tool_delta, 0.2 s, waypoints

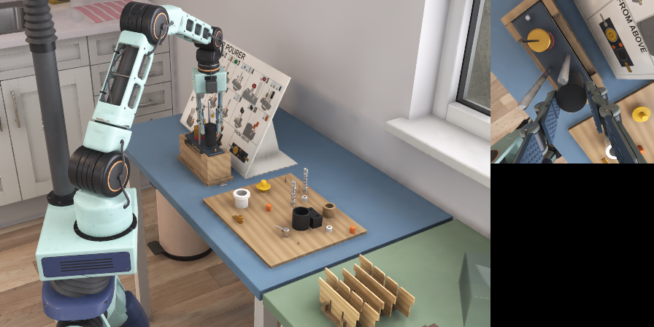R -102 837 1786, 0 100 1, 98 0 22, 36. Base. Camera 1001, 0 48 88, 100 -1 0

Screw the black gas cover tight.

R499497500500500546492
